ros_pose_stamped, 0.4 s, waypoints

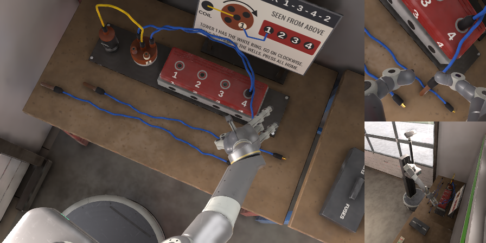R 712 -178 121, 42 25 -87, 81 -53 24, 32, tips 0 -29 158, 30 125 157, 0 26 160, -30 122 160. Base. Camera 360 -190 1507, 19 13 -97, 58 -81 0
pose: {position: {x: 0.7123, y: -0.1782, z: 0.1205}, orientation: {x: -0.837, y: -0.485, z: -0.252, w: 0.000}}
gripper: {position: 0.0316}
thumb: {thumb_x: 0.0000, thumb_y: -0.0288, thumb_z: 0.1581}
index: {index_x: 0.0303, index_y: 0.1249, index_z: 0.1568}
middle: {middle_x: 0.0000, middle_y: 0.0261, middle_z: 0.1602}
ring: {ring_x: -0.0303, ring_y: 0.1217, ring_z: 0.1597}
base: {forward: 0.0000, left: 0.0000, turn_left: 0.000}

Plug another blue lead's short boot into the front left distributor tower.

pose: {position: {x: 0.6552, y: -0.1905, z: 0.1079}, orientation: {x: -0.777, y: -0.619, z: -0.078, w: -0.083}}
gripper: {position: 0.0314}
thumb: {thumb_x: 0.0000, thumb_y: -0.0286, thumb_z: 0.1578}
index: {index_x: 0.0303, index_y: 0.1248, index_z: 0.1569}
middle: {middle_x: 0.0000, middle_y: 0.0265, middle_z: 0.1603}
ring: {ring_x: -0.0303, ring_y: 0.1259, ring_z: 0.1555}
